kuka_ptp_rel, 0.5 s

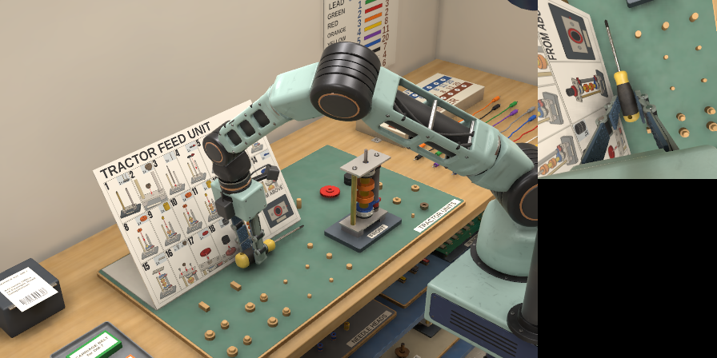R joints -52 52 -40 93 29 50 93, 519 172 847, 0 -17 -98, -100 0 0, 32. Torso joints 353. Base. Camera -379 981 1748, 62 -60 -52, -71 -70 -4

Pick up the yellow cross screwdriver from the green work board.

PTP_REL {A1 11.45, A2 -11.82, A3 2.37, A4 0.11, A5 3.00, A6 6.67, A7 -11.70}
GRIP(0.0)
